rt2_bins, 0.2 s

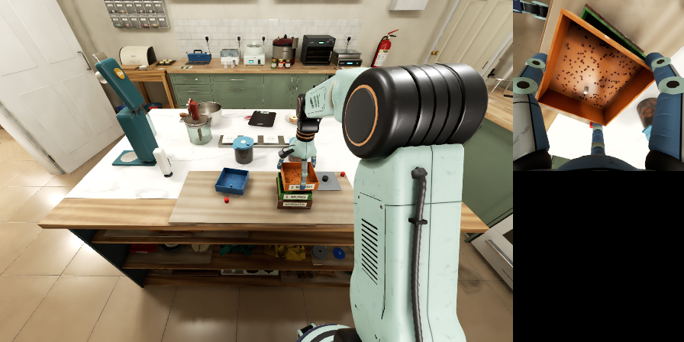R 475 -172 149, -1 1 -100, 94 -35 -1, 136, tips 0 -77 148, 66 36 148, -67 36 148. Base. Camera 50 178 629, 68 -29 -67, -39 -92 0

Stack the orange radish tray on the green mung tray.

0 132 132 126 128 128 119 37 128 128 128 126 129 128 129 129 128 128 128 128
